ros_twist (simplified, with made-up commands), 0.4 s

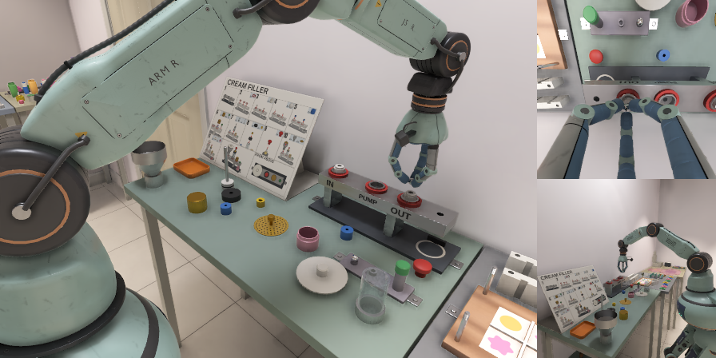R 486 -401 175, 0 -1 -100, 78 62 0, 10, tips 0 -13 146, 11 6 145, -12 7 146. Base. Camera -219 -378 519, 81 35 -48, 40 -92 0

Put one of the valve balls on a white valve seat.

twist: {linear: {x: 0.043, y: -0.006, z: -0.029}, angular: {x: 0.00, y: 0.00, z: -0.02}}
gripper: {position: 0.000}
thumb: {thumb_x: 0.000, thumb_y: 0.000, thumb_z: 0.000}
index: {index_x: 0.000, index_y: 0.000, index_z: 0.000}
middle: {middle_x: 0.000, middle_y: 0.000, middle_z: 0.001}
cmd_vel: {linear: {x: 0.000, y: 0.000}, angular: {z: 0.000}}
